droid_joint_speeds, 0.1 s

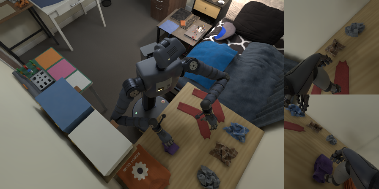R joints 10 36 -38 133 11 -69 32, 436 -103 89, 21 9 -97, 89 39 23, 49, tips 15 15 124, 21 79 125, 4 79 126, -12 80 122, -28 82 109. L joints 43 54 -58 130 28 -93 79, 463 226 122, 0 0 -100, -96 -29 0, 80, tips 15 1 125, 21 -94 126, 4 -94 125, -13 -94 122, -28 -94 107. Torso joints 720. Base. Camera 553 -333 1310, -41 15 -90, 41 91 -3

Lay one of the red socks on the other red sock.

[0.39, -0.17, -0.02, -0.18, 0.36, -0.32, -0.14, 0.48, 0.000, 0.000, 0.000, 0.000, 0.000, 0.000, 0.000, 0.000, 0.000, 0.000, 0.000, 0.000, 0.000, 0.000, 0.000, 0.00, 0.00, 0.00, 0.01, 0.00, -0.01, 0.00, 0.17, 0.000, 0.000, 0.000, 0.000, 0.000, 0.000, 0.000, 0.000, 0.000, 0.000, 0.000, 0.000, 0.000, 0.000, 0.000, 0.000, 0.000, 0.000, 0.00]
